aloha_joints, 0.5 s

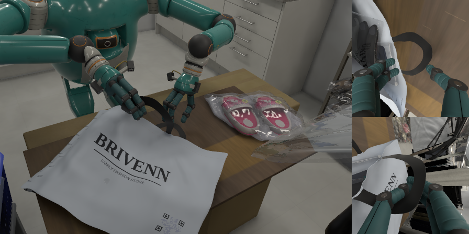R joints 101 71 -68 119 -150 56 -90, 656 -113 184, 86 28 -42, 46 -12 88, 0, tips 0 0 144, 12 0 145, -12 -1 146. L joints 94 54 -56 95 84 -71 -17, 584 52 56, 18 -42 -89, -19 87 -45, 61, tips 0 42 146, 12 -40 147, -12 -31 147. Torso joints 367. Camera 1187 -364 618, -66 45 -60, 53 85 6
[1.640, 0.940, -0.969, 1.665, 1.466, -1.241, -0.299, 0.48, 0.000, 0.042, 0.146, 0.012, -0.040, 0.147, -0.012, -0.031, 0.147, 1.768, 1.231, -1.193, 2.070, -2.626, 0.980, -1.571, 0.00, 0.000, 0.000, 0.144, 0.012, 0.000, 0.145, -0.012, -0.001, 0.146, 0.367]

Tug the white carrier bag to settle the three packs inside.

[1.573, 1.014, -0.949, 1.775, 1.433, -1.125, -0.172, 0.34, 0.000, 0.033, 0.146, 0.012, -0.031, 0.147, -0.012, -0.022, 0.147, 1.771, 1.232, -1.192, 2.071, -2.623, 0.982, -1.573, 0.00, 0.000, 0.023, 0.128, 0.012, -0.018, 0.135, -0.012, -0.021, 0.134, 0.366]
